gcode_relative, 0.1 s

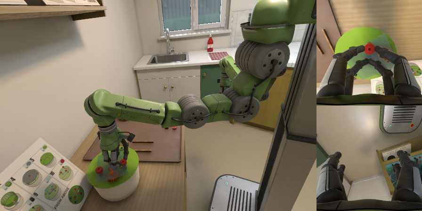R 251 -385 35, 0 0 -100, 0 100 0, 126, tips 18 -74 147, 18 74 147, -18 74 147, -18 -74 147. L 503 501 162, 0 0 -100, -20 98 0, 20, tips 19 19 146, 18 -18 147, -18 -7 146, -18 4 146. Base. Camera 101 813 647, 45 -74 -49, -88 -46 -12

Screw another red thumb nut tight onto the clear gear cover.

T2 G91 G1 X-0.8 Y-2.9 Z-0.1 A0.0 B0.0 C-10.9 S5.3
